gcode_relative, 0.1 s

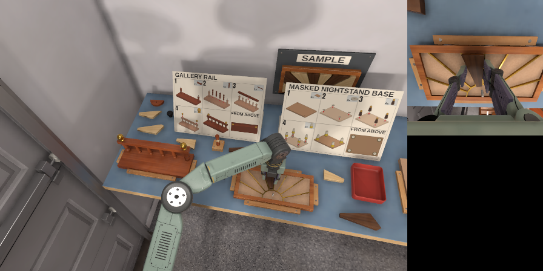R 784 -332 47, 5 1 -100, -7 -100 -1, 33. Base. Camera 275 -251 1047, 56 18 -81, 15 -98 -12

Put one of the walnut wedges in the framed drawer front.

G91 G1 X-0.4 Y-0.1 Z-1.3 A-0.3 B1.0 C-0.2 S0.0
